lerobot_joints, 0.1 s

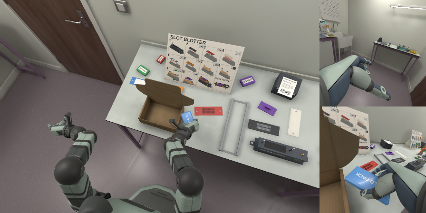R joints 142 -3 31 106 43 6 72, 589 -98 109, 44 34 -83, 61 -79 0, 33, tips 13 9 105, 13 72 105, 5 38 53, -9 36 47. L joints 165 -5 -20 132 52 -3 123, 357 520 249, 60 64 -49, 73 -69 -1, 61, tips 13 11 103, 13 -89 104, 5 -37 63, -9 -33 56. Torso joints 700. Base. Camera 213 -180 1184, 35 22 -91, 33 -94 -11
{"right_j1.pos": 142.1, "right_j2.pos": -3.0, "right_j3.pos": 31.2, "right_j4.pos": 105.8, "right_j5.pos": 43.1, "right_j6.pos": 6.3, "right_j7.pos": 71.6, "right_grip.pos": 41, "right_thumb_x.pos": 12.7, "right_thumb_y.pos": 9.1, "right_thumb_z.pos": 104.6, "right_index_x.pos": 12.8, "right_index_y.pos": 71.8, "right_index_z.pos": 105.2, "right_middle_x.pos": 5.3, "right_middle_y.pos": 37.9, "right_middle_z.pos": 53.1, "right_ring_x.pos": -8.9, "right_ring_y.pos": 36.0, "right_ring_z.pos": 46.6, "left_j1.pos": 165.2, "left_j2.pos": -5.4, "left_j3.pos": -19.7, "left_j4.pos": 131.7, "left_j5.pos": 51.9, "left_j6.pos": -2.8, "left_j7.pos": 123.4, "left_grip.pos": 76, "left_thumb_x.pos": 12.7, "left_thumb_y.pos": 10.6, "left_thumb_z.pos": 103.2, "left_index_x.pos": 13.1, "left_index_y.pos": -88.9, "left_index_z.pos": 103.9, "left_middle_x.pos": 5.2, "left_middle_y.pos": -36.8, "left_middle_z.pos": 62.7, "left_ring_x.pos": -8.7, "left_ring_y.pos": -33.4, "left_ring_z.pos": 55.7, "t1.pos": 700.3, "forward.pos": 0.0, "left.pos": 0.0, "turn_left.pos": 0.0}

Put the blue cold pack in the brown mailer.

{"right_j1.pos": 143.1, "right_j2.pos": -0.9, "right_j3.pos": 31.6, "right_j4.pos": 104.9, "right_j5.pos": 36.8, "right_j6.pos": 6.9, "right_j7.pos": 62.4, "right_grip.pos": 23, "right_thumb_x.pos": 13.9, "right_thumb_y.pos": 30.2, "right_thumb_z.pos": 101.5, "right_index_x.pos": 14.8, "right_index_y.pos": 50.5, "right_index_z.pos": 102.4, "right_middle_x.pos": 5.3, "right_middle_y.pos": 37.9, "right_middle_z.pos": 53.0, "right_ring_x.pos": -8.9, "right_ring_y.pos": 36.0, "right_ring_z.pos": 46.5, "left_j1.pos": 165.2, "left_j2.pos": -5.5, "left_j3.pos": -19.7, "left_j4.pos": 131.7, "left_j5.pos": 51.9, "left_j6.pos": -2.9, "left_j7.pos": 123.5, "left_grip.pos": 75, "left_thumb_x.pos": 12.6, "left_thumb_y.pos": 10.3, "left_thumb_z.pos": 103.3, "left_index_x.pos": 13.4, "left_index_y.pos": -89.0, "left_index_z.pos": 104.2, "left_middle_x.pos": 5.3, "left_middle_y.pos": -36.8, "left_middle_z.pos": 62.6, "left_ring_x.pos": -8.7, "left_ring_y.pos": -33.4, "left_ring_z.pos": 55.6, "t1.pos": 700.3, "forward.pos": 0.0, "left.pos": -0.1, "turn_left.pos": 0.0}
